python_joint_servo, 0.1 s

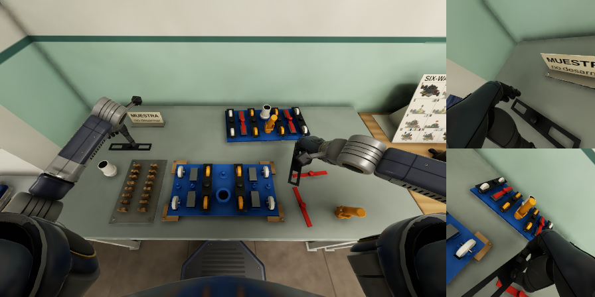R joints 81 92 -110 125 49 -45 54, 412 -267 938, 1 -1 -100, 99 12 1, 6, tips 15 30 125, 16 59 126, 7 44 65, -10 42 58, -22 41 53. L joints 60 58 -76 87 21 -92 75, 533 410 906, -1 -1 -100, -52 -85 1, 96, tips 15 12 123, 21 -103 125, 4 -106 125, -13 -107 121, -28 -104 102. Torso joints 595. Base. Head 0 55. Camera 105 0 1446, 57 0 -82, 0 -100 0
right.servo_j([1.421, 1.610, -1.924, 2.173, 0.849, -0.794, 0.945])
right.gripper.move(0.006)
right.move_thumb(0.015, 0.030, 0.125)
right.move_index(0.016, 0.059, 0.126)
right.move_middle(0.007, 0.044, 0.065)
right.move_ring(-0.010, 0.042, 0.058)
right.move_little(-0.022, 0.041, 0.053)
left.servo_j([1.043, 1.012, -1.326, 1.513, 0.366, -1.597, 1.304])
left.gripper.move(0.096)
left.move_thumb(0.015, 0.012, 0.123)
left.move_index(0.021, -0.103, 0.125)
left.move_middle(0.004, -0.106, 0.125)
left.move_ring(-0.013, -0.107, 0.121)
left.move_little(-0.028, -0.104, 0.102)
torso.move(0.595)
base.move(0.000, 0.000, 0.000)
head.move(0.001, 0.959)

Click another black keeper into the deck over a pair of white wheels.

right.servo_j([1.394, 1.595, -1.956, 2.277, 0.828, -0.773, 0.878])
right.gripper.move(0.000)
right.move_thumb(0.016, 0.038, 0.123)
right.move_index(0.017, 0.051, 0.123)
right.move_ring(-0.010, 0.041, 0.059)
right.move_little(-0.021, 0.040, 0.053)
left.servo_j([1.042, 0.996, -1.331, 1.489, 0.346, -1.574, 1.316])
left.move_index(0.021, -0.105, 0.124)
left.move_ring(-0.013, -0.107, 0.122)
head.move(0.000, 0.958)
